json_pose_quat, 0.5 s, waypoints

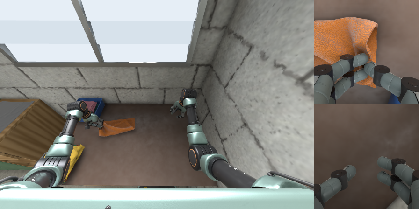R 578 -136 117, 10 17 -98, 70 69 19, 29, tips 0 -24 146, 12 23 147, -12 23 147. L 507 430 66, 3 -11 -99, -11 99 -11, 0, tips 0 5 142, 12 -6 145, -12 -5 144. Base. Head 0 50. Camera 131 2 768, 64 0 -77, 0 -100 0
{"right": {"position": [0.578, -0.136, 0.117], "rotation": [0.014, 0.380, 0.920, 0.099], "gripper": 0.029, "thumb": [0.000, -0.024, 0.146], "index": [0.012, 0.023, 0.147], "middle": [-0.012, 0.023, 0.147]}, "left": {"position": [0.507, 0.430, 0.066], "rotation": [0.011, -0.055, 0.997, -0.056], "gripper": 0.000, "thumb": [0.000, 0.005, 0.142], "index": [0.012, -0.006, 0.145], "middle": [-0.012, -0.005, 0.144]}, "base": [0.000, 0.000, 0.000], "head": [0.001, 0.874]}

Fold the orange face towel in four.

{"right": {"position": [0.578, -0.137, 0.118], "rotation": [0.014, 0.382, 0.919, 0.098], "gripper": 0.030, "middle": [-0.012, 0.023, 0.146]}, "left": {"position": [0.542, 0.430, 0.056], "rotation": [0.027, -0.078, 0.996, -0.025], "gripper": 0.001, "thumb": [0.000, -0.018, 0.127], "index": [0.012, 0.013, 0.135], "middle": [-0.012, 0.013, 0.134]}, "head": [0.001, 0.872]}
